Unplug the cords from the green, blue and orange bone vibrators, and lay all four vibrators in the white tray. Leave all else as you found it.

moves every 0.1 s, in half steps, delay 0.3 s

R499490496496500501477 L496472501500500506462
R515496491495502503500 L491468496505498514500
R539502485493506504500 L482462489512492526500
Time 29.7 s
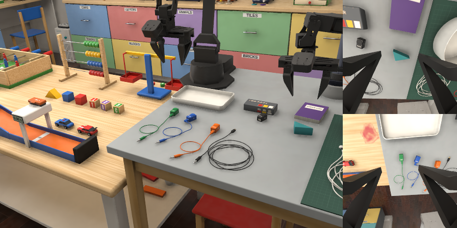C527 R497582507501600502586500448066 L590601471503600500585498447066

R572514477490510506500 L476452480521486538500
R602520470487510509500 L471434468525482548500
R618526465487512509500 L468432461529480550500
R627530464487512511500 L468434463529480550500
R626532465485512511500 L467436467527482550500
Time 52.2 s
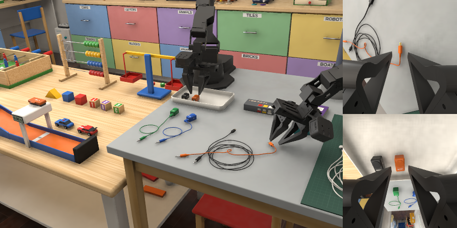C527 R514613522488597480585500448030 L564616444448584515586551509028

R492478368495538503500 L487402542507518553500
R492490383495532505500 L487406544509518554500
R490500409495522503500 L489410543508514549500
R491506436495514503500 L491416535510510542500
R492506457 L494424525509506531500
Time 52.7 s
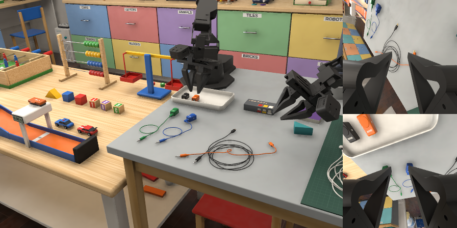C527 R512606500482597483568499426030 L564601449430566526569573499028

R495504470 L495432519506504524500
R498500477
L496444509502502515500
L498446508
hold
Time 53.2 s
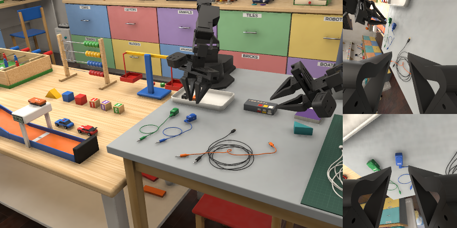C527 R511610491479597484561500421030 L563596454421551534553585498028

hold
L499450504500500508500
R498490485494500500513
R494508490496500501500
R489530495
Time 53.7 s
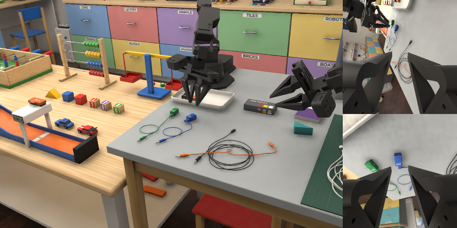C527 R511610491479597484561500421030 L563595455420549535552586498028

R485548500498502500500
R483556502
R484548500
R487536495
R491524496
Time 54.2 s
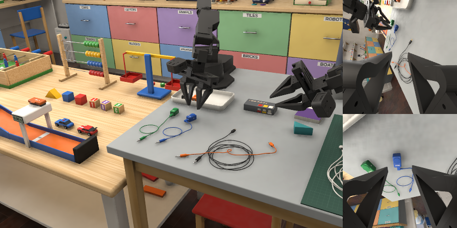C527 R510615490480596483562500421043 L563596455420549535552585498028

R493514494
hold
hold
hold
hold
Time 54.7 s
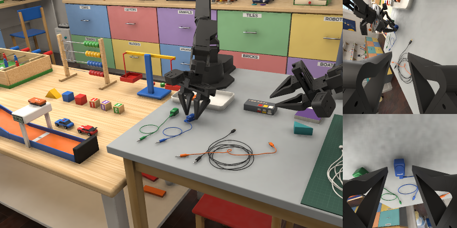C527 R509622490480597484562500421043 L563596455420549535552585498028

R495498497
R493500496
R493500496
hold
hold
hold
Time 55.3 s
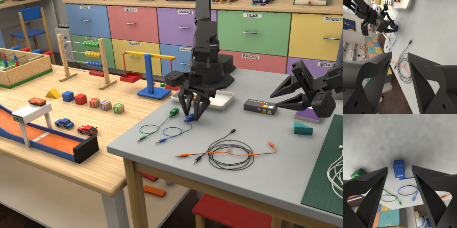C527 R508623490480597484562500421043 L563595455420549535552585498028

R495496497500500500460
R495496497500500500460
R495496497498500501463
hold
hold
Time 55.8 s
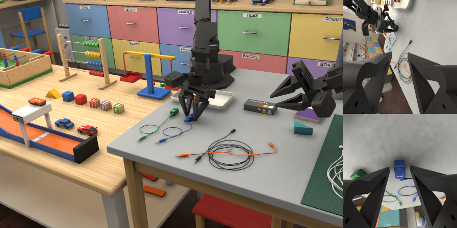C527 R508623490480597485562500421028 L563595455420549535552585498028

R497494495
R500482494497496497500
R502458490492486490500
R507436487489476485500
R511416480483470479500
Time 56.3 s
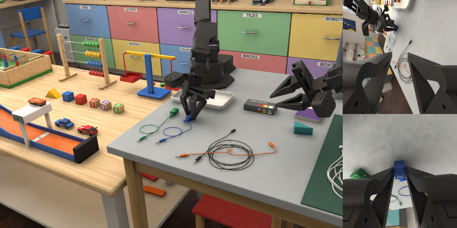C527 R508623490480597484562500422017 L563595455420549535552585498028

R521416472479468478500
R533426465477466476500
R548440458478466474500
R563450454480466474500
R570458449480466474500
